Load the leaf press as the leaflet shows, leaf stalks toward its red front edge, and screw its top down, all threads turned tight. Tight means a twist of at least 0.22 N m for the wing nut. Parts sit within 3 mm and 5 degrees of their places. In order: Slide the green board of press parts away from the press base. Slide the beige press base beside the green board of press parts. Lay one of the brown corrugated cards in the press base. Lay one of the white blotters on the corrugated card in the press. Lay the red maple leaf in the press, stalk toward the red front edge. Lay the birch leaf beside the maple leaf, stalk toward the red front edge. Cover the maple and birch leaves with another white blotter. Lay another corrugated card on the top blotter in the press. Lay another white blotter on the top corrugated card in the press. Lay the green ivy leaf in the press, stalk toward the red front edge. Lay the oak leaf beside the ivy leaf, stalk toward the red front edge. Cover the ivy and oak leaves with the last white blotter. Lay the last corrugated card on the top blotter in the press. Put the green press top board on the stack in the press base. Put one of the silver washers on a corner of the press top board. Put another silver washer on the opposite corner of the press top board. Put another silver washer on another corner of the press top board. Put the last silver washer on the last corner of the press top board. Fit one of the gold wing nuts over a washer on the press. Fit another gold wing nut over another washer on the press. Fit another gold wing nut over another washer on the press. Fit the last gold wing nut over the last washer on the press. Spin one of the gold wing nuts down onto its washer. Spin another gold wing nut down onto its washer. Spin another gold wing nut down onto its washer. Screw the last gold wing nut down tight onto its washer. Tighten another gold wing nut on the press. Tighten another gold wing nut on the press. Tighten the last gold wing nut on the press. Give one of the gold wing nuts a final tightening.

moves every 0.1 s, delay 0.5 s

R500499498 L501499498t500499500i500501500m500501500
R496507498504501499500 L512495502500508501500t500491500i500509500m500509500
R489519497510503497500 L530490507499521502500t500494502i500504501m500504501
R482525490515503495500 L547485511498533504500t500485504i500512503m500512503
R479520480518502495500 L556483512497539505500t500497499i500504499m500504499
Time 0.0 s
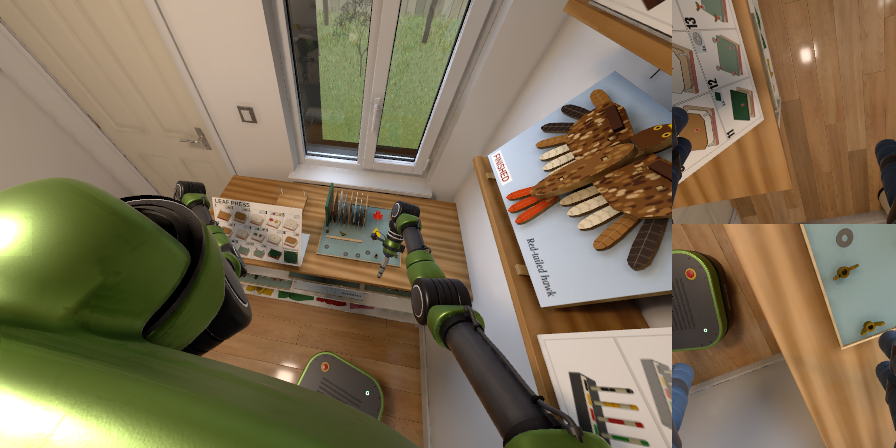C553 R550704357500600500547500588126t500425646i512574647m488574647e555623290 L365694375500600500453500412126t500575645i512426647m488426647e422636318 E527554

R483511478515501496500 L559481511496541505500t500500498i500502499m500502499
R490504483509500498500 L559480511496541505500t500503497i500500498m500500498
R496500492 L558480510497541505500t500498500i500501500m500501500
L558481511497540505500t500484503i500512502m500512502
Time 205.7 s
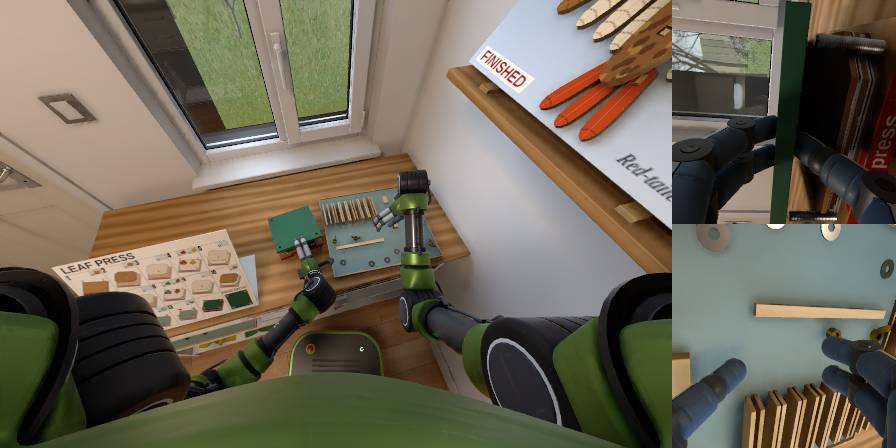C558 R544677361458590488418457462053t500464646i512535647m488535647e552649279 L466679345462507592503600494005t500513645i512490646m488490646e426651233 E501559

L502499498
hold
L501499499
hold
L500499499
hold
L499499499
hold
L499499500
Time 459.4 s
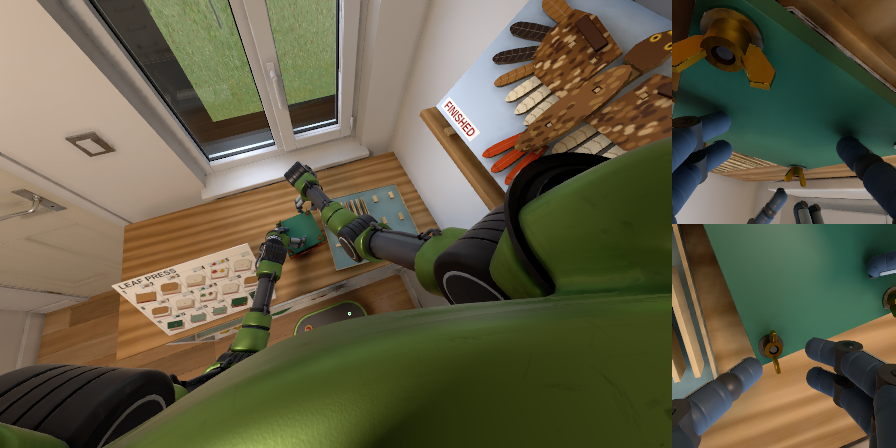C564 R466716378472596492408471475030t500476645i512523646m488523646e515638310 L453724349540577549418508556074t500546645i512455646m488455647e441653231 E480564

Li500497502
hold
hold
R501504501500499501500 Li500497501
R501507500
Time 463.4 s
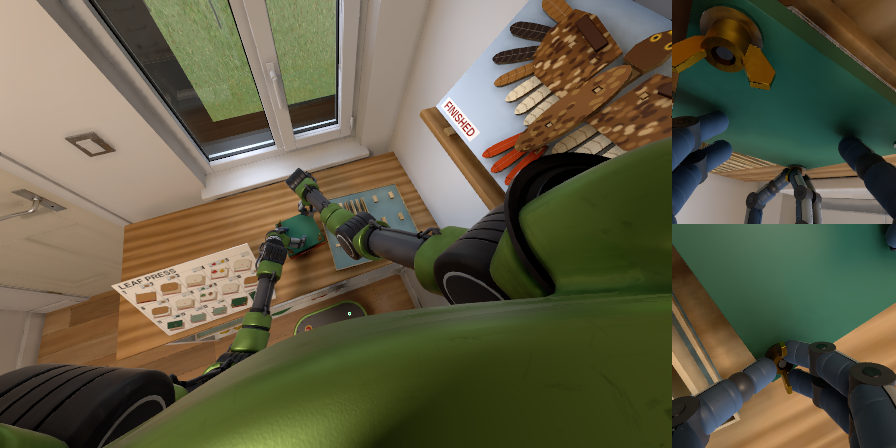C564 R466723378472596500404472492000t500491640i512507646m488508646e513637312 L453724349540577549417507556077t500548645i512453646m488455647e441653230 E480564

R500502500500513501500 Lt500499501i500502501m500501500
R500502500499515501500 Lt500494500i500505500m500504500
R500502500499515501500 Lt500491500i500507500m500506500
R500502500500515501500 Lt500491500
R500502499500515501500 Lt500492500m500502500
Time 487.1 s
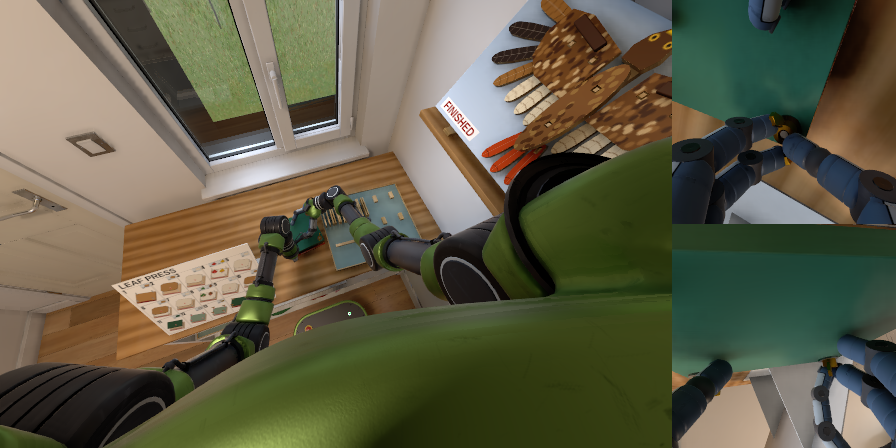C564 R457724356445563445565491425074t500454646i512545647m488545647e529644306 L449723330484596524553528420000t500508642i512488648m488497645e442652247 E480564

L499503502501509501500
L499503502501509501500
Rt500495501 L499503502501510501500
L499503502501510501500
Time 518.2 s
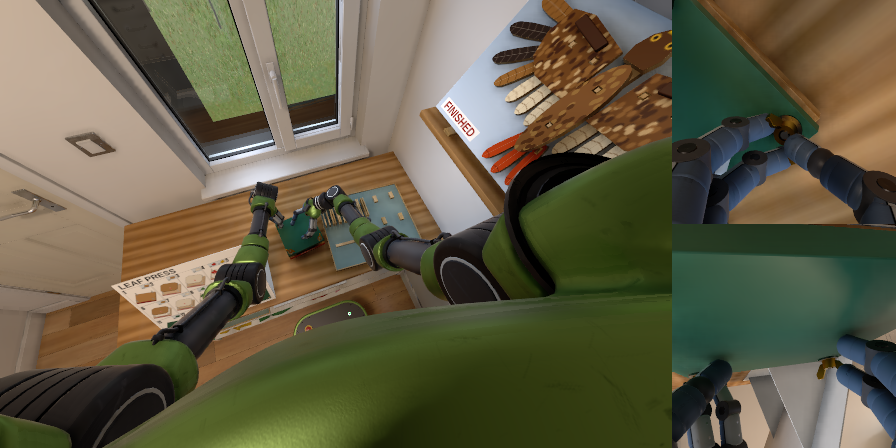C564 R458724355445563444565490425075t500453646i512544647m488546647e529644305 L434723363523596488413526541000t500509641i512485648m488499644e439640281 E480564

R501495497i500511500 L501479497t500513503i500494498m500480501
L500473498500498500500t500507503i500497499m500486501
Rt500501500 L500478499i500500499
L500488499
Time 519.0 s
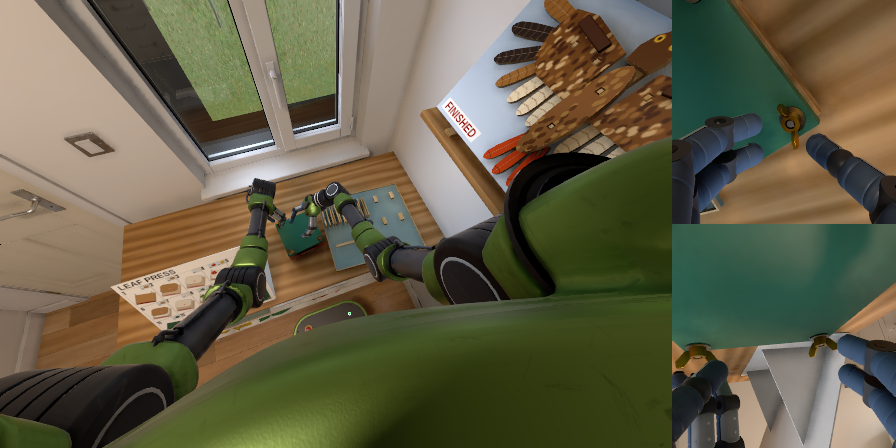C564 R458717353446564445566490425078t500451646i512546647m488546647e532647297 L434715362525596490408527530030t500524645i512476647m488478646e439641277 E480564

hold
hold
L501499498
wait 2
L500500499
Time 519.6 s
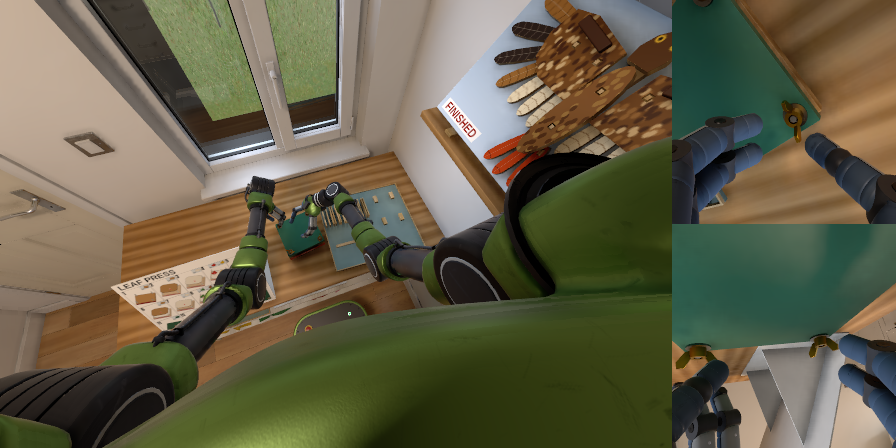C564 R458717353446564445566490425078t500452646i512547647m488546647e532647297 L434715362525596490409527530029t500524646i512477647m488478646e439641277 E480564

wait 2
R507486508507488500500t500506500i500494500m500495500 Lt500506500i500495500m500494500
R513473515514476499500t500512500i500488500m500489500 L502497498502500500500t500515500i500486500m500485500
R518467521520466499500t500512500m500489500 L511488496512502500500t500522500i500479500m500478500
R520471518522463499500t500512500i500488500m500488500 L522479491523505500500
R520478514523463499500t500512500i500488500m500488500 L534480481532507498500m500489500
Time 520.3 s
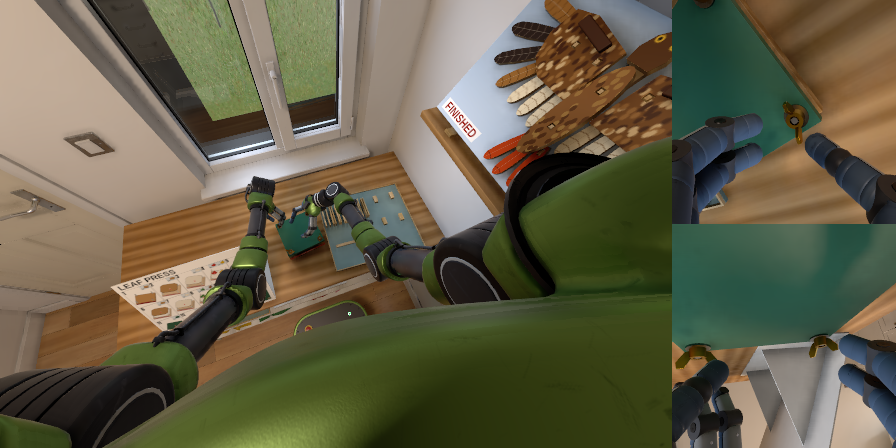C564 R458717353446564445566490425078t500452646i512547647m488546647e532647297 L434715362525596490409527530029t500524646i512477647m488478646e439641277 E480564

R519484509523463500500t500512500i500488500m500488500 L540487471536507496500
R518489506522463500500t500504499i500497499m500496499 L539501463537508493500
R517494504522463500500t500514496i500489497m500489497 L534511462535508492500
R517498505522463500500t500504499i500497499m500497499 L525522468528507491500
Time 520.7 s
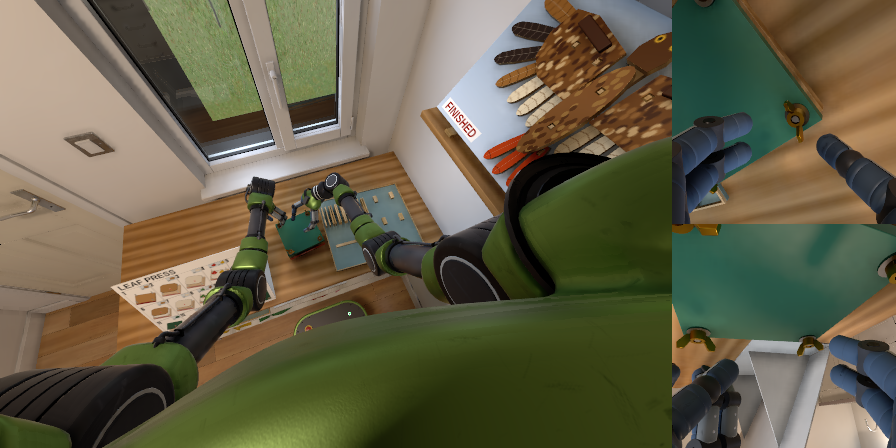C564 R464709358465575444586502449055t500464646i512535647m488536647e530644303 L437712361525597500409524535066t500542646i512460647m488460646e441645269 E480564

R517501504521462500500t500513497i500490498m500490498 L516529478519505492500
R517503503521462500500t500497502i500501502m500501502 L508531488511503495500
R516503502521462501500t500503500i500498500m500497500 L504529494
R516504501521462501500t500494502i500504501m500503501 L502523497
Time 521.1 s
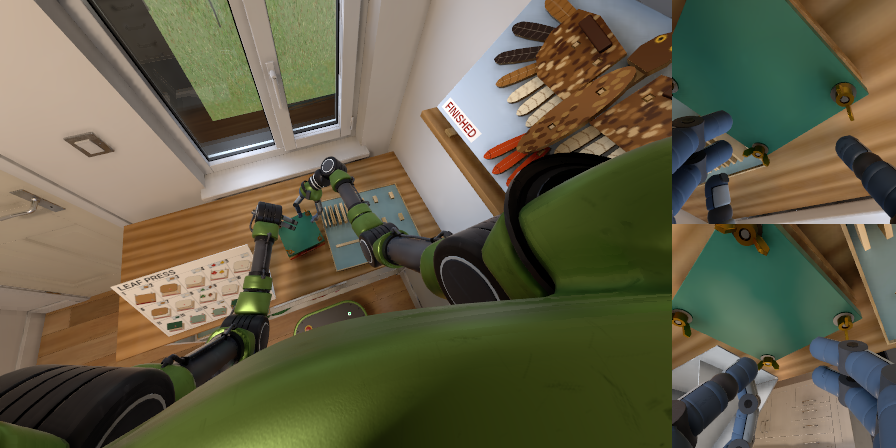C564 R470705362487589456599510491035t500474645i512526646m488526646e528643307 L449711353532588535414511550073t500546646i512456647m488456646e441653238 E480564

R516504500520462501500t500496501 L501517498
R516505499520462501500 L500513499
R515505498519462501500i500501501 L500511499
R514506498519461501500
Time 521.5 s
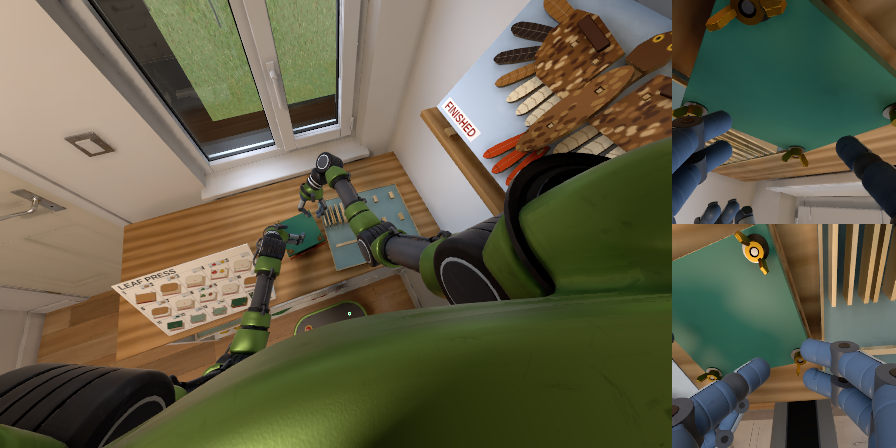C564 R477706364502597477593506536024t500480644i512521646m488521646e528644305 L453720348539579548417508555073t500546646i512455647m488456646e441653228 E480564

R513506498518461500500
R512506499518461500500
R511506497517461500500
R510506495516460501500
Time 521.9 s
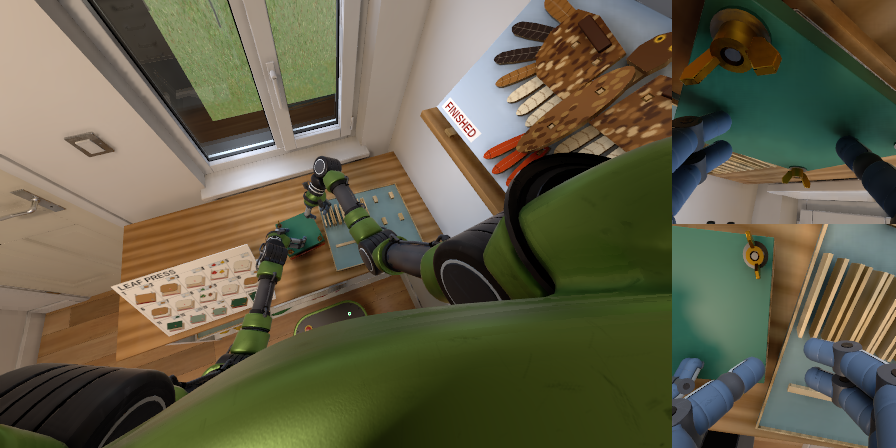C564 R481707365505600500573496569029t500477645i512523646m488522646e530646299 L453724348540578549417508555073t500546645i512455646m488456646e441653229 E480564

R508506493515459500500
R506505491513459499500
R504504490511458498500 Li500502501
R503503489509458497500 Lt500502501i500502502
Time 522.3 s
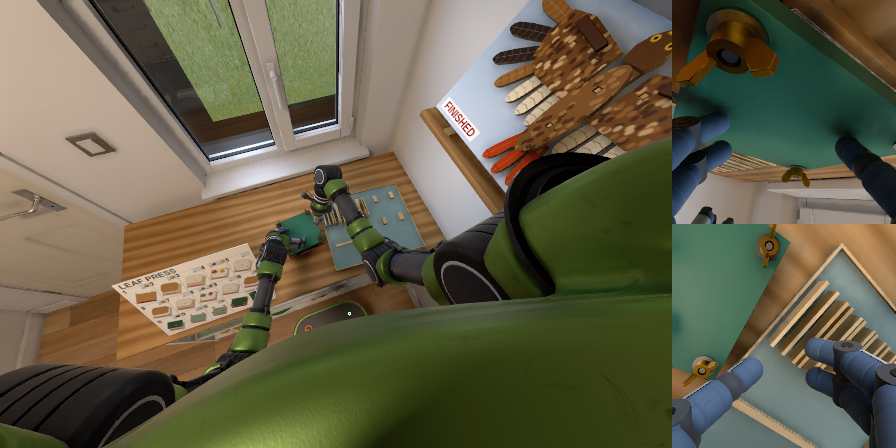C564 R486709366498597525531477592029t500476645i512523647m488522646e533649292 L453724349540578549417508555073t500545645i512454646m488456646e441653230 E480564

R502502489508458497500
R501501488506457496500
R500501486504457495500 Li500502502
R498500485502457494500 Lt500502500
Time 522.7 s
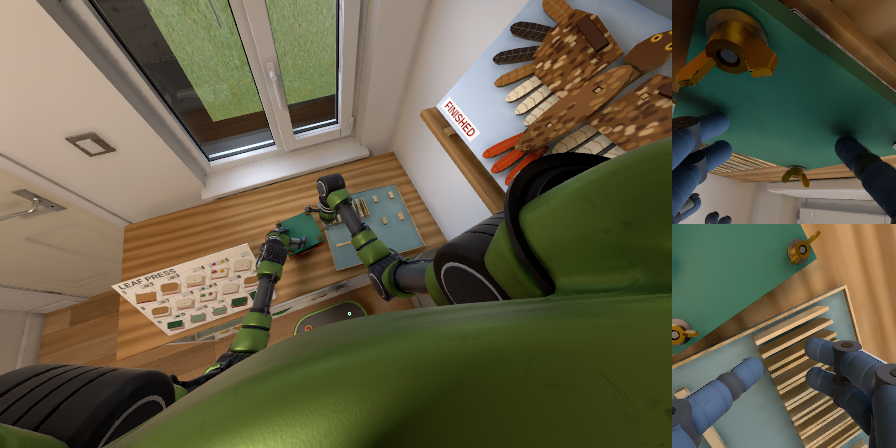C564 R488711363484592536486462591029t500476645i512523647m488522646e536651284 L453724349540578549417508555073t500545645i512454646m488456646e441653230 E480564

R497501484501458493500
R493502482499458492500 Lt500502500
R490505480498458492500 Li500502501
R485510477497458491500
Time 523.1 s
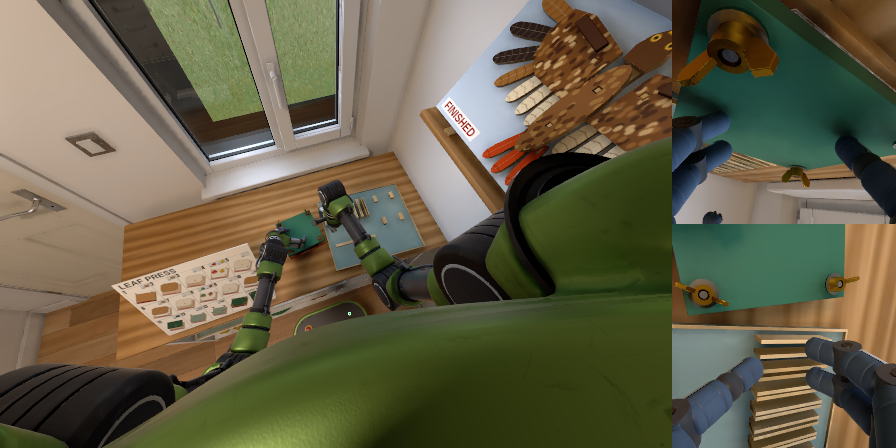C564 R488712360472590533448457574029t500476645i512523647m488522646e538652280 L453724349540578549417508555073t500546646i512455646m488456646e441653230 E480564

R482514476497460492500
R486512482497471494500
R492506490 Lt500502500
hold
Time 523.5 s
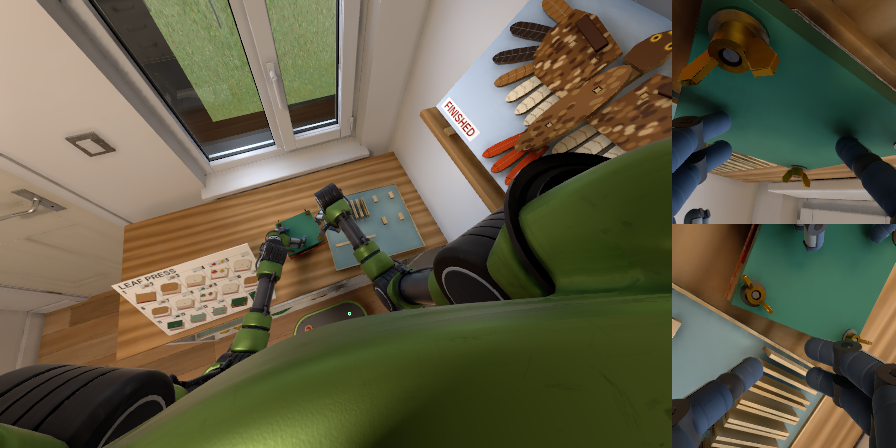C564 R486712353466593515414463534029t500476645i512523647m488522646e538652279 L453724349540578549417508556074t500546646i512455647m488456646e441653230 E480564

hold
R500501500500500500500
hold
L500511499
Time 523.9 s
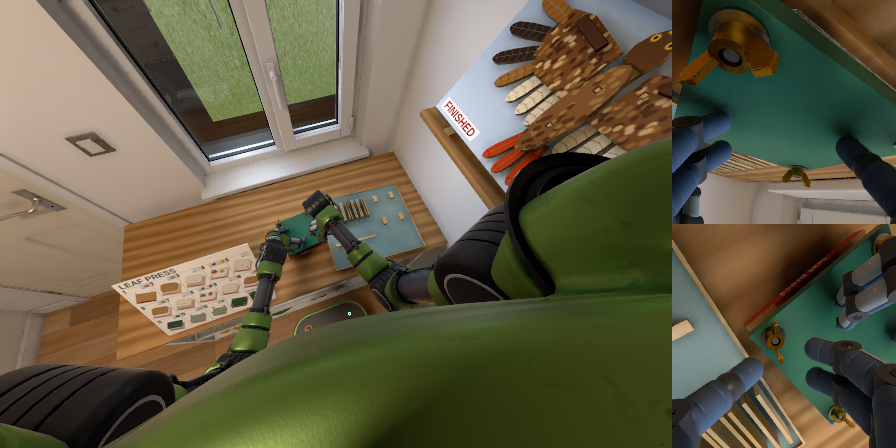C564 R481716346470595501405470502029t500476645i512523647m488522646e536652280 L453724349540578549417508556074t500546646i512455647m488456646e441653230 E480564

R500500501 L500513499
hold
hold
hold
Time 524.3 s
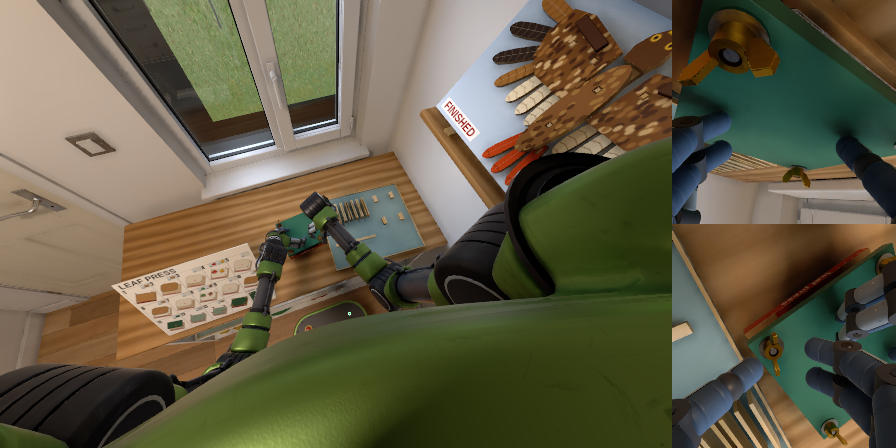C564 R481716346471596500404471500029t500476645i512523647m488522646e536652280 L453724349540578549417508556074t500546645i512455647m488456646e441653230 E480564

R501503502500501500500 L500514498
R501507502500502500500 L500515498
R500511502500503500500 Lt500503500
R500514502 Lt500503501
R500516502 Li500503502
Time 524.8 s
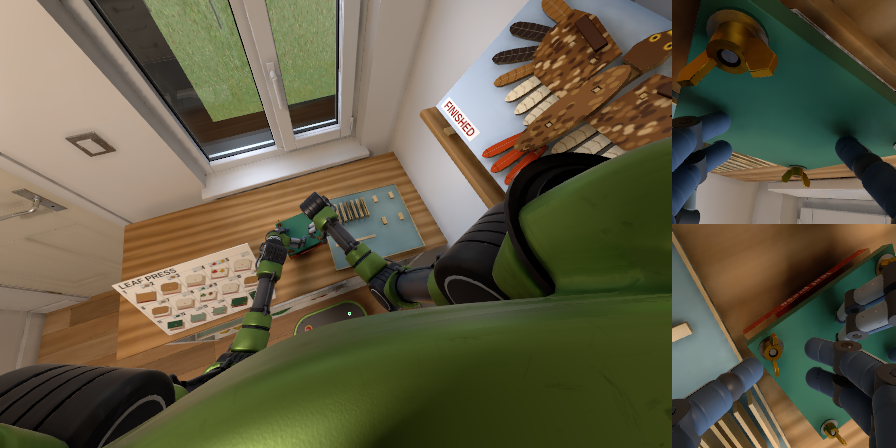C564 R481716346471596500404471500029t500476645i512523647m488522646e536652281 L453724349540577549417508556074t500546645i512454646m488456646e441653231 E480564

R500517501 Lt500503501
R500513502 L501515498498500501500t500504501
hold
hold
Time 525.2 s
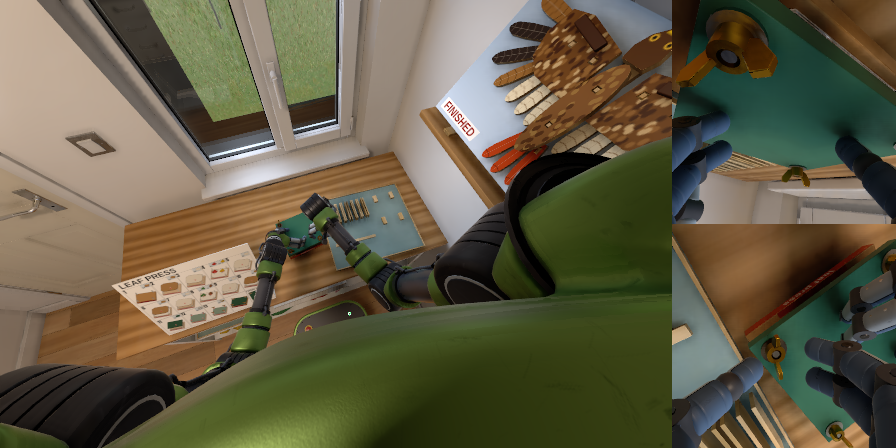C564 R481720346471596501404471503029t500476645i512523647m488522646e535652281 L453724349540577549417508556074t500546645i512454646m488456646e441653231 E480564

hold
Li500503501
hold
hold
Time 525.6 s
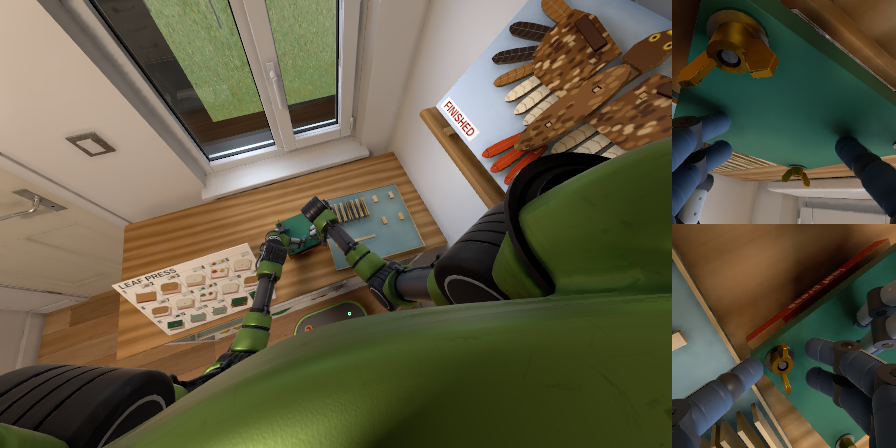C564 R481723346471596501404471503029t500476645i512523647m488522646e535652281 L453724349540577549417508556074t500546646i512455647m488456646e441653231 E480564

hold
R500501503 Lt500504500
Li500503502
R499501504
hold
R499501502
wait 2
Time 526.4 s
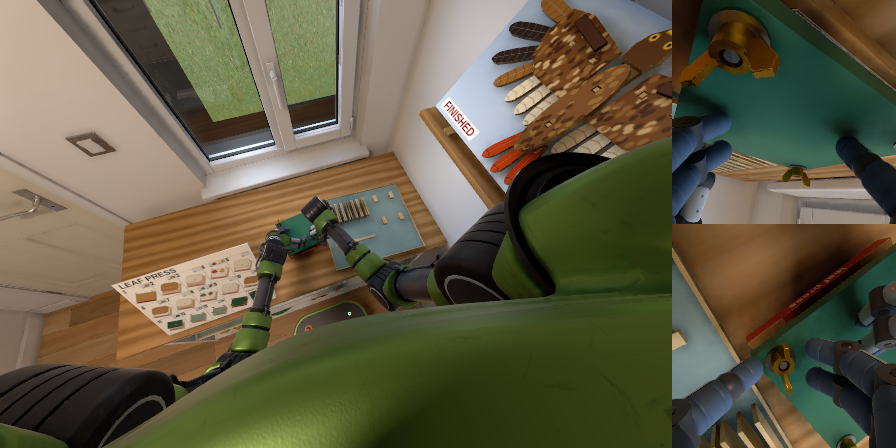C564 R481723347471596501404471503029t500476645i512523647m488522646e535652282 L453724349540577549417508556074t500546646i512455646m488456646e441653231 E480564

R501501500t500505500i500495500m500496500
R501502499500501500500
Rt500499500i500495500
Rt500499500i500494500m500496501
Ri500495500m500496501
Ri500495500m500496500 Lt500503500
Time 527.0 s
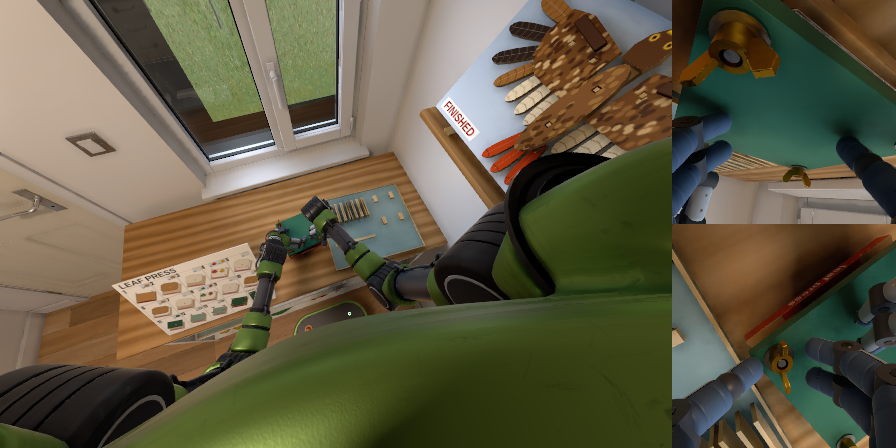C564 R481723347471596501404471503028t500477645i512522647m488522646e535652282 L453724349540577549417508556074t500546645i512455647m488456646e441653231 E480564

Ri500494500m500494500 Li500502501
Ri500494500m500494500
Ri500494500m500495500
Ri500494500m500494500 Lt500503501
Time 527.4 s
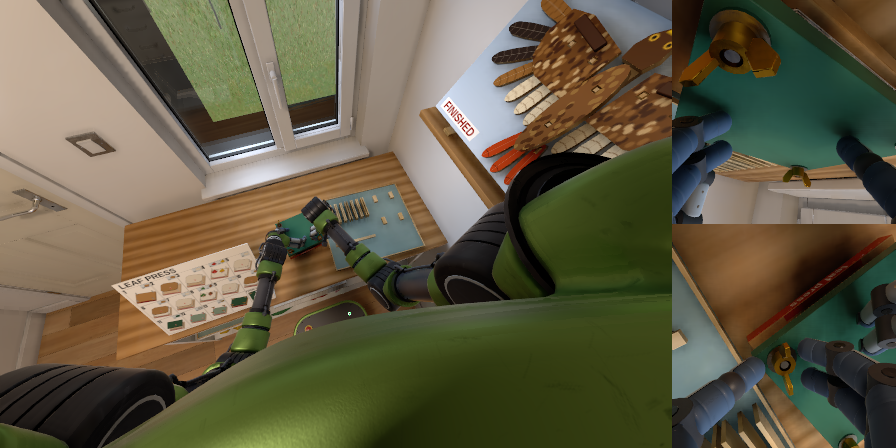C564 R481724347471596502404471504023t500477645i512517647m488518647e535652281 L453724349540577549417508556074t500547645i512455647m488456646e440653231 E480564

Ri500499500m500494500 Li500502502
Ri500498499m500499500
Rt500508498i500492497m500494497 Lt500503501
R500502501499502500500t500518493i500485493m500487493
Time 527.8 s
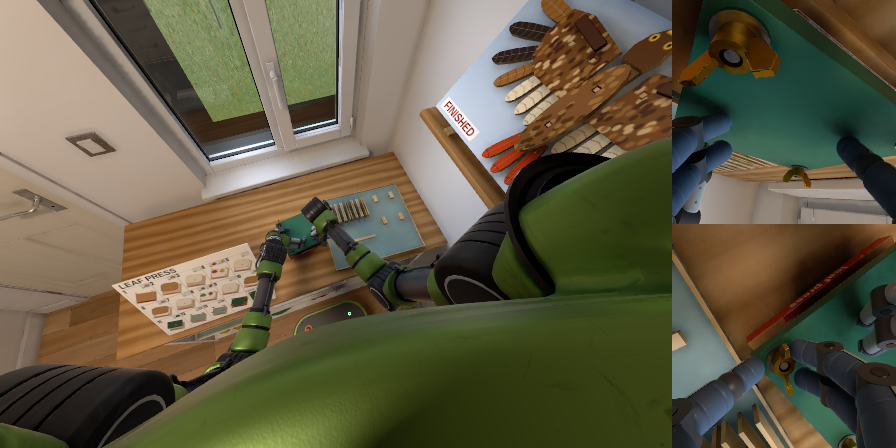C564 R481724347471596502404471504017t500477645i512510647m488511647e535652281 L453724349540577549417508556074t500546645i512455646m488456646e441653231 E480564

R500502501499508500500t500528487i500477488m500479489
R499502500499516500500t500530485i500476487m500478488
R499501500500522500500i500476487
R498501499500524501500m500477488
R498501500500521501500m500475487
R498501501499516502500t500529486i500478488m500474486
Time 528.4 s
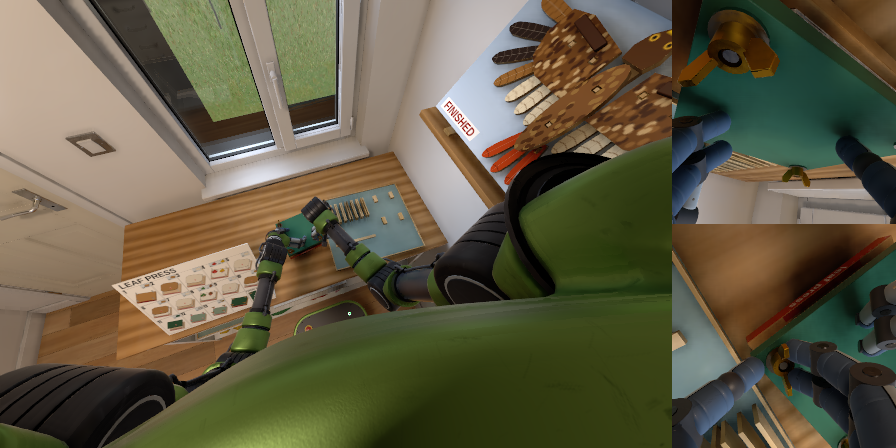C564 R481724347471596502404471505014t500478645i512508647m488509647e535652282 L453724349540577549417508556074t500546646i512455647m488456646e441653231 E480564

R498501501499512502500m500473485
R498501501499510502500i500480489m500472485
R498502501500510502500
R499502502500510502500m500471484
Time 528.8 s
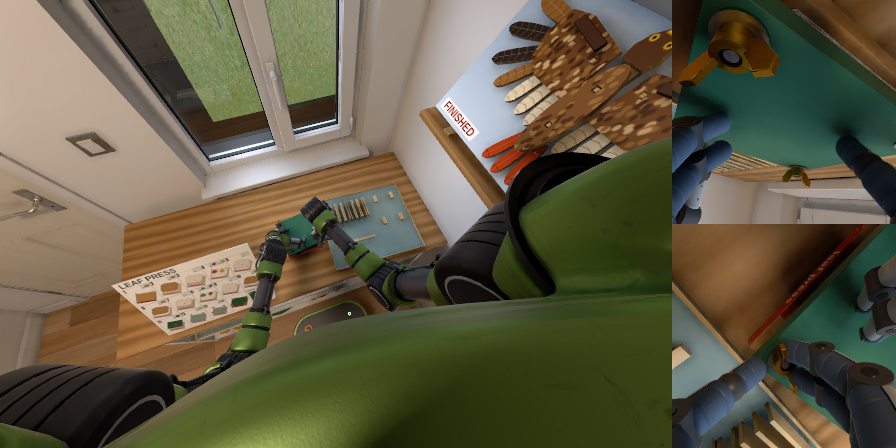C564 R481724346474596509408472528013t500478645i512506646m488511648e534652282 L453724349540577549417508556074t500546646i512455647m488456646e440653231 E480564

R499501502500510502500i500482490
R499501502500510502500
R499501502500509502500 Lt500503500
R501502503500509501500t500516493i500482490m500475487
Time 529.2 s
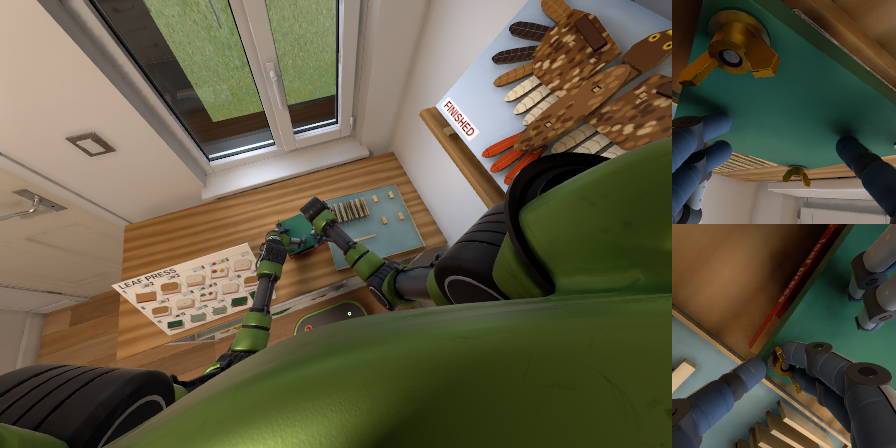C564 R481724346475596512412472539013t500478645i512505646m488512648e534652282 L453724349540577549417508556074t500546646i512455647m488456646e440653231 E480564

R501502503500509501500
R501502503500510501500m500474486
R501502502500515501500i500483490
R500502502500520501500
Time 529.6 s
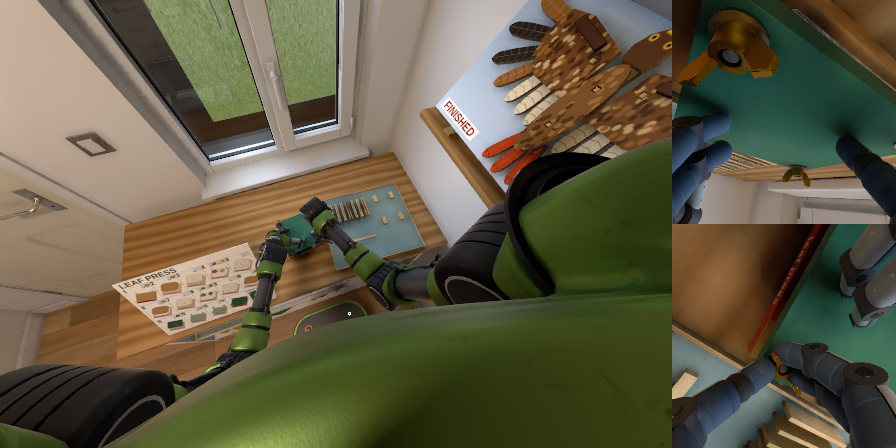C564 R481724346476596514416472547000t500490640i512501645m488510647e535652282 L453724349540577549417508556074t500546646i512455647m488456646e441653231 E480564

R500502502500525501500
R500502502500525501500
R501502502500518501500
hold
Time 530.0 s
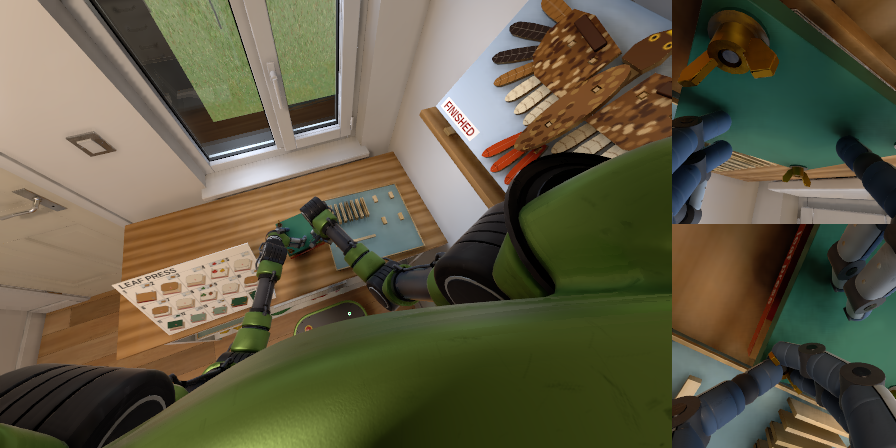C564 R480724346477596517423471556000t500490640i512500645m488511648e534652282 L453724349541577549417508556074t500546645i512455647m488456646e441653231 E480564

R501502502500504500500
Rt500517492i500484490m500472485
Li500502501
hold
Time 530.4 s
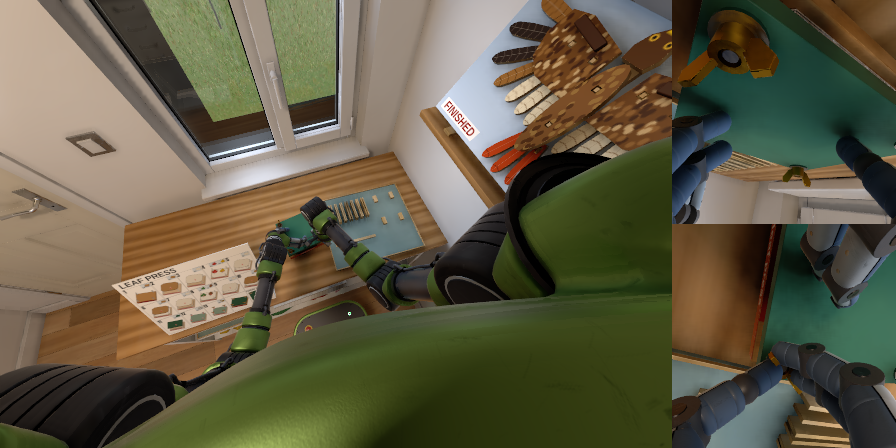C564 R480723346482596523439471574000t500490640i512500645m488511648e534652282 L453724349541577549417508556074t500546645i512455647m488456646e441653231 E480564

R500501502500500500500
hold
hold
hold
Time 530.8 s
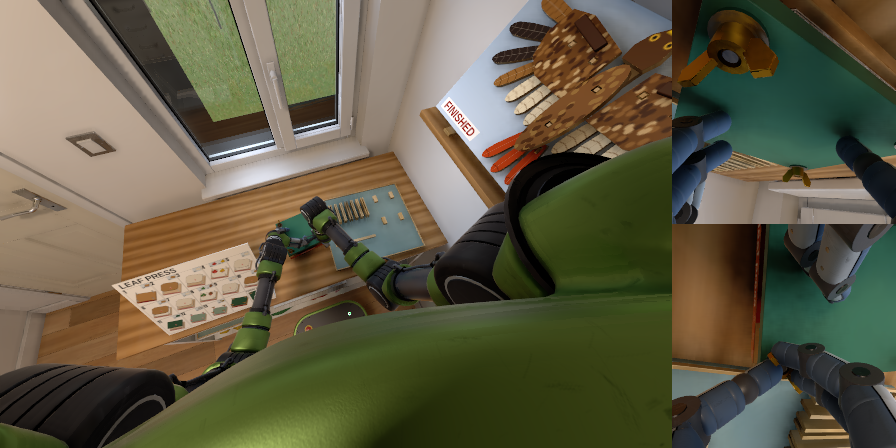C564 R480723346483596523441471576000t500490640i512500645m488511648e534652282 L453724349541577549417508556074t500546645i512455647m488456646e441653231 E480564

R500501501500500500500
hold
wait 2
Rt500512495i500489494m500480491
Rt500504499i500497499m500494498 Lt500503501
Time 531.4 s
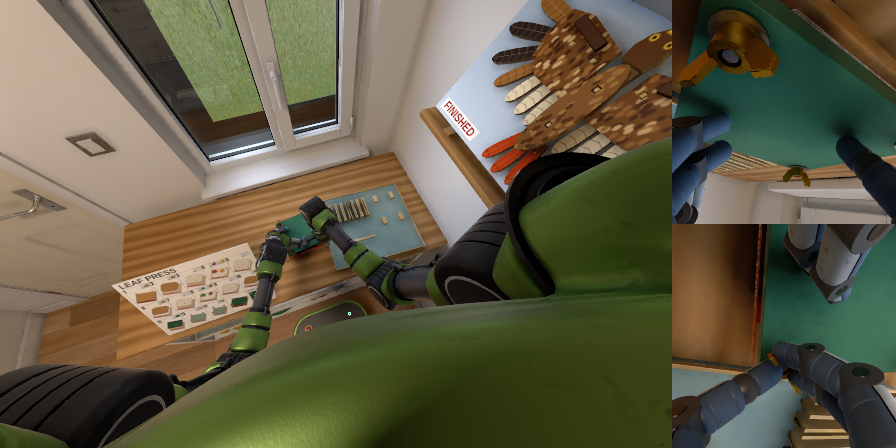C564 R480723346483596523440472575000t500490640i512500645m488511648e534651283 L453724349540577549417508556074t500546645i512455646m488456646e441653231 E480564

Rt500499500i500501500m500501500
Rt500498500i500502500m500502500
Rt500496500i500503499m500503499
Rt500494501i500505500m500504499
R500501502t500484504i500521501m500513498
Rt500480505i500519502m500511499
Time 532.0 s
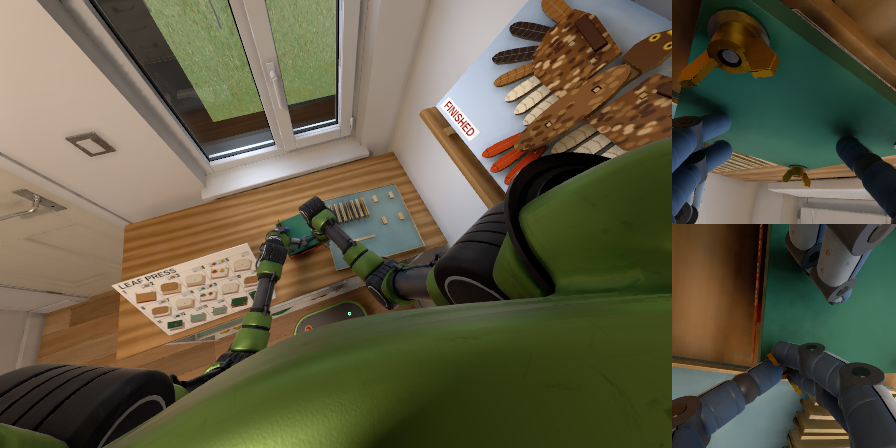C564 R480723346483596522440472575000t500490640i512501645m488512648e534651283 L453724349540577549417508556074t500546646i512455646m488456646e441653231 E480564

Rt500486504m500507499
Rt500496502m500501500
Rt500504501 Lt500503500
Rt500506500
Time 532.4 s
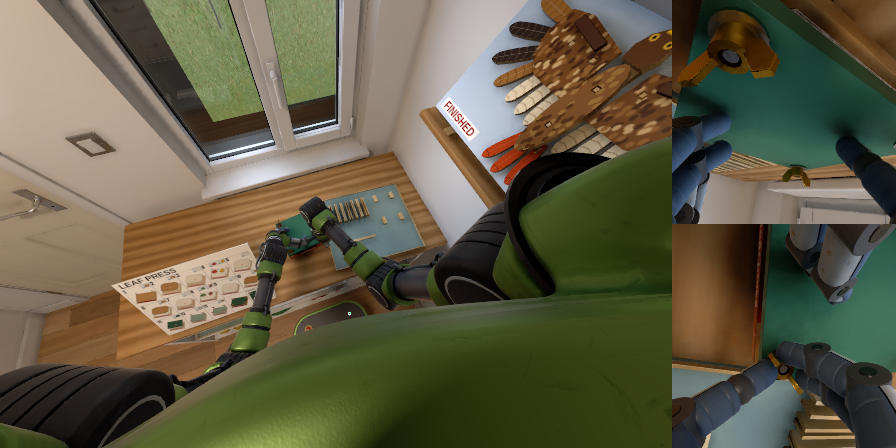C564 R480724346483596523441472575019t500480642i512512646m488520647e534652282 L453724349540577549417508555074t500546646i512455646m488456646e441653231 E480564

R500500502i500501500
R501498502500501501500
R502493502501502501500t500501500 Li500502502
R502482501503501502500 L500515498
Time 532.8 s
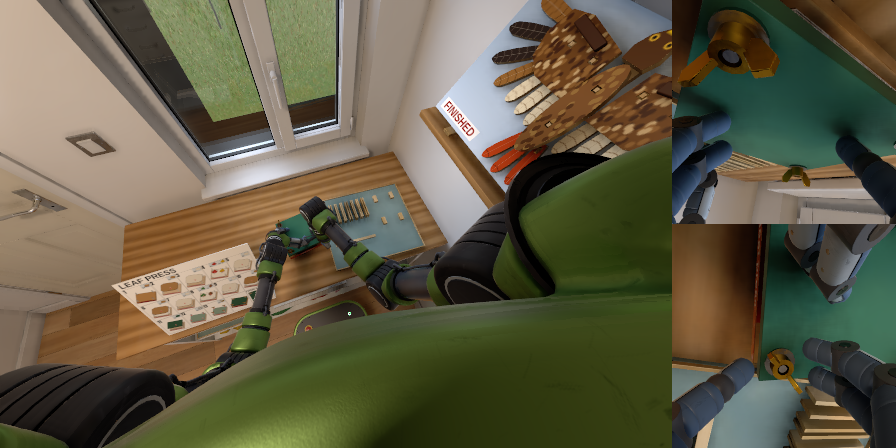C564 R480723346483596523441472575033t500473645i512522647m488524647e534652282 L453724349540577549417508555074t500546646i512455646m488456646e441653231 E480564

R501471502506498502500
R501463502511489506500
R503463503514479509500
R504473504511469507500
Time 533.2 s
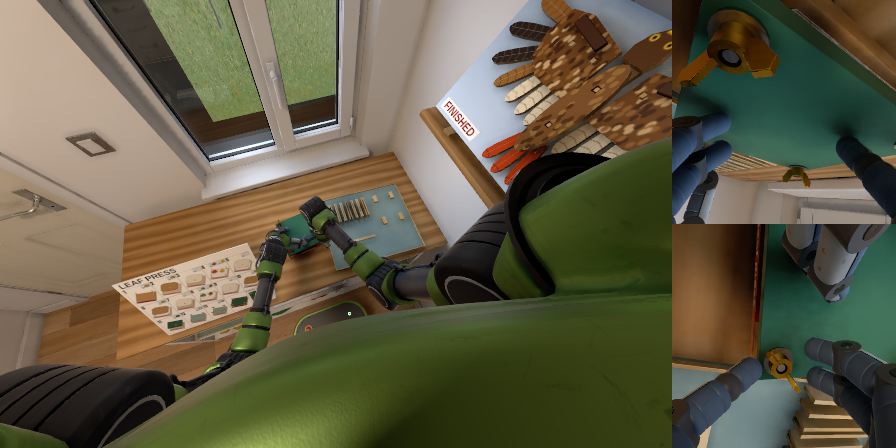C564 R480723346483596523441471576030t500476645i512523647m488523647e534652282 L453724349540577549417508556074t500546645i512455646m488456646e441653231 E480564

R504489505505465501500
R501513503494466492500
R499529501487472487500
R498527500488482488500
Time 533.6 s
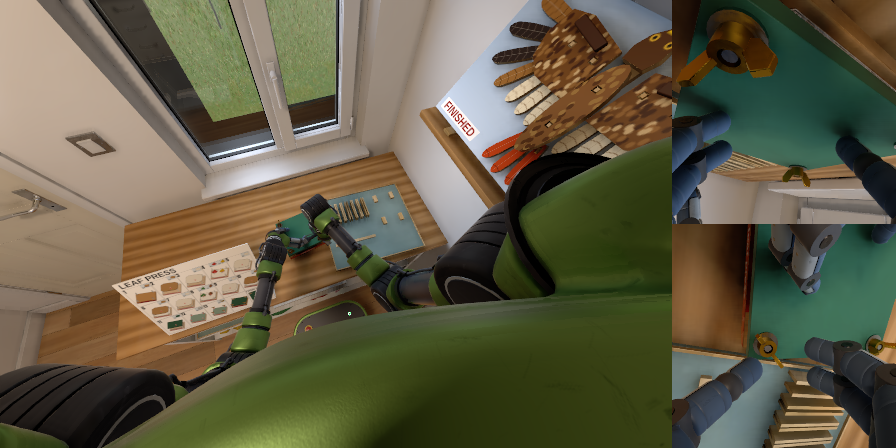C564 R480712347475592531437460566030t500476645i512523647m488523647e539653276 L453724349540577549417508556074t500546645i512455647m488456646e441653231 E480564

R499516500493491493500
Lt500503501
Li500502501
hold
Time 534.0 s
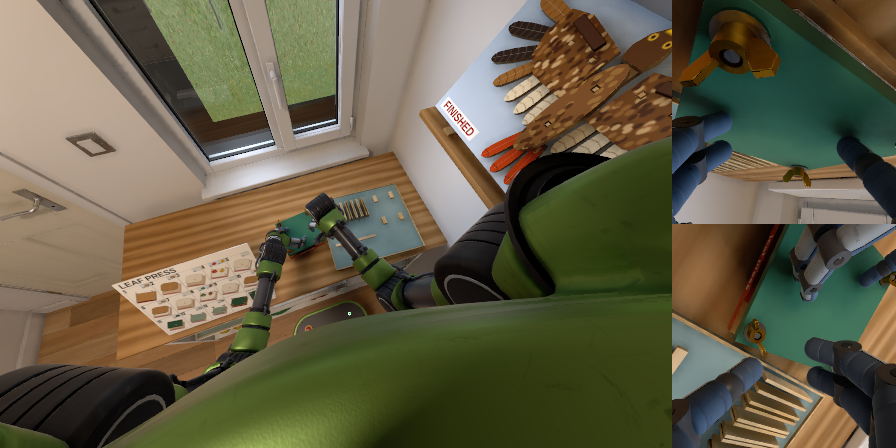C564 R481714347470594515413466536030t500476645i512523647m488523647e538652278 L453724349541577549417508556074t500546645i512455647m488456646e440653231 E480564

Li500502501
R499503502500501500500
R499506502500503500500
R499510502
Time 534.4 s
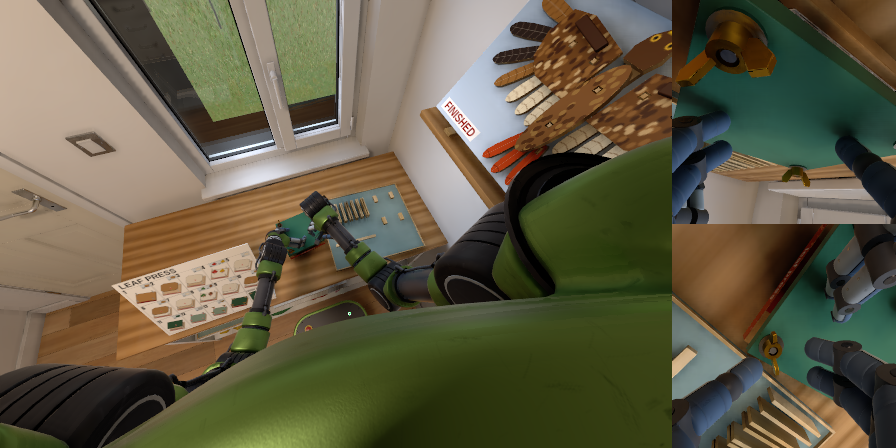C564 R481716346473596510410471533030t500476645i512523647m488523647e535652281 L453724349540577549417508556074t500546646i512455647m488456646e441653231 E480564

R500513501500503500500
R500516501
R500517501 Lt500504500
R500515501
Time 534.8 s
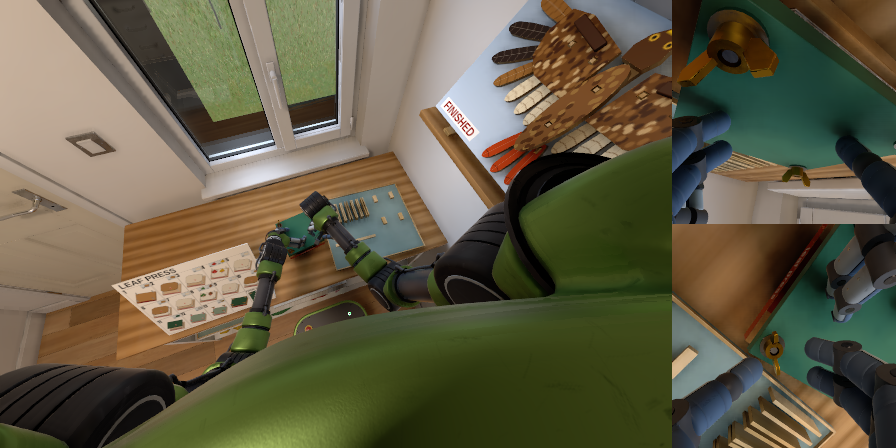C564 R481717346473596510411471535030t500476645i512523647m488523647e535652281 L453724349540577549417508556074t500546646i512455646m488456646e441653231 E480564

Li500503501
hold
hold
R500501502i500499500m500499500
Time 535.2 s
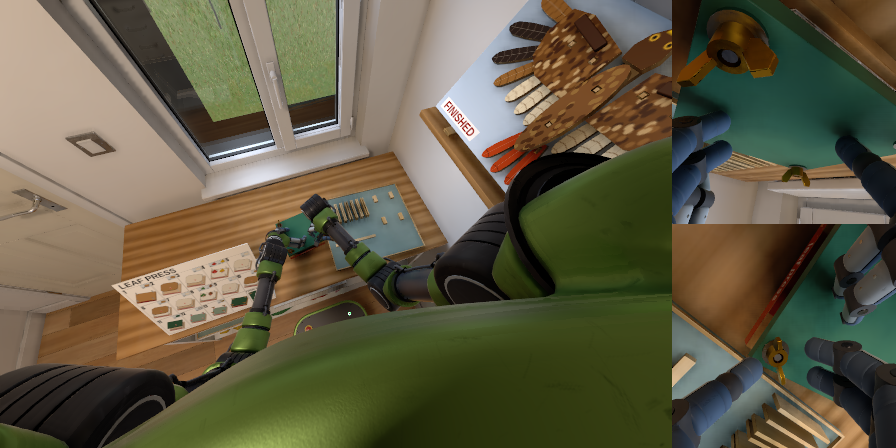C564 R481722346473596511411471536030t500476645i512523647m488523647e535652282 L453724349540577549417508556074t500546646i512455646m488456646e440653231 E480564

Rt500504500i500495500m500494500
R499502502500501500500
Rt500504500i500495500m500494500
Rt500499500i500495500m500494500
Ri500495500m500494500 Li500502502
Ri500495500m500494500
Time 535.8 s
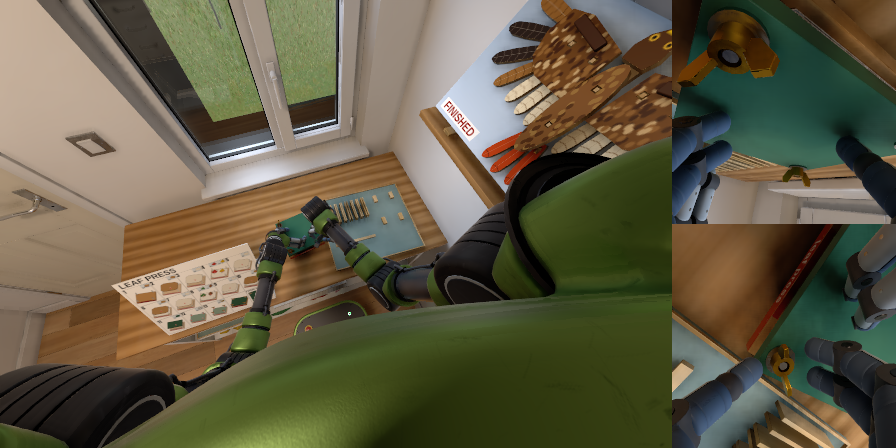C564 R481723346473596511412471536030t500476645i512523647m488523647e534652282 L453724349540577549417508556074t500546645i512455646m488456646e440653231 E480564

R499502502i500495500m500494500
Ri500495500m500494500
Ri500495500m500494500
Ri500495500m500494500
